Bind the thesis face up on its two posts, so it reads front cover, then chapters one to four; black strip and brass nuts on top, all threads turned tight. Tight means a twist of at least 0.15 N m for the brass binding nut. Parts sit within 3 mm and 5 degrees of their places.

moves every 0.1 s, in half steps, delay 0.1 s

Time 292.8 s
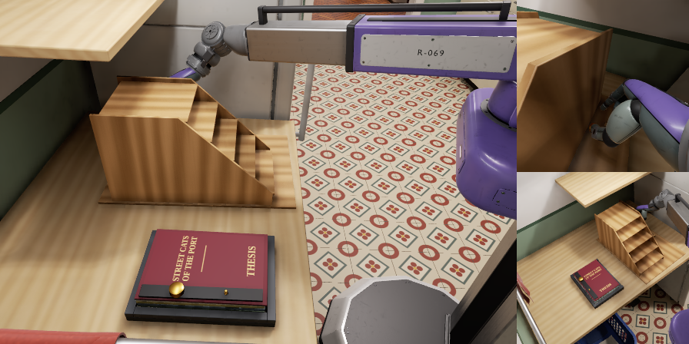C538 R449622450502587451400500496015t515524622i515571623m506536587r492532578l482532570e498575468

R492528494
hold
hold
R502498500
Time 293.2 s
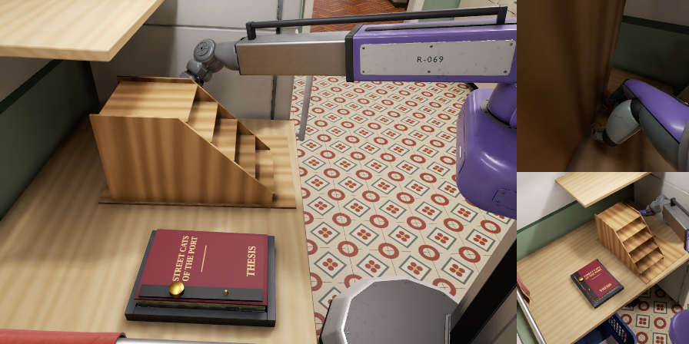C538 R446630448505587450400500491015t515524622i515571623m506536587r492532578l482532570e494582468

hold
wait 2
R506506500
R508516500
R510522500
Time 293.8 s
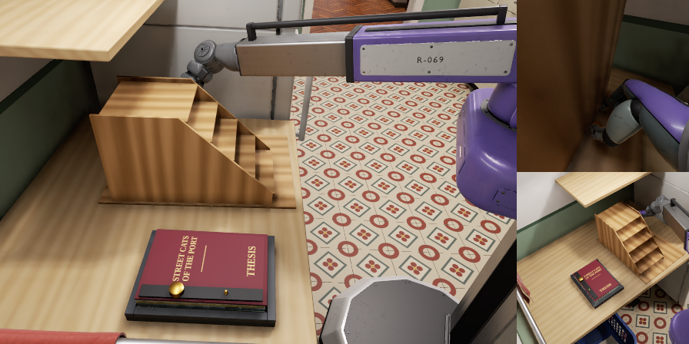C538 R447631448505587451400500491015t515524622i515571623m506536587r492532578l482532570e494583468

R510524500
R508522500
R504520500
R502516500
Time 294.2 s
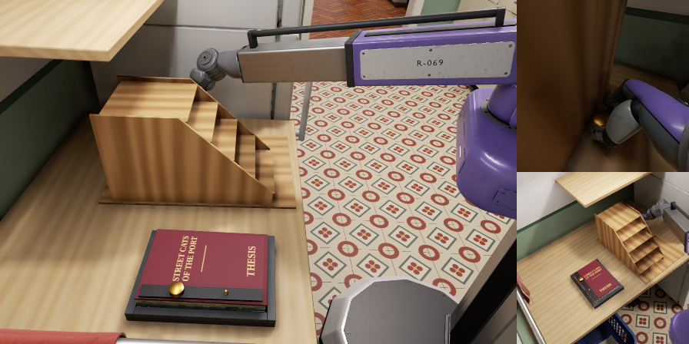C538 R448636448505587450400500491015t515524622i515571623m506536587r492532578l482532570e495587468

R502512500
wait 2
Rt499501500
Rt499504500i500497500
hold
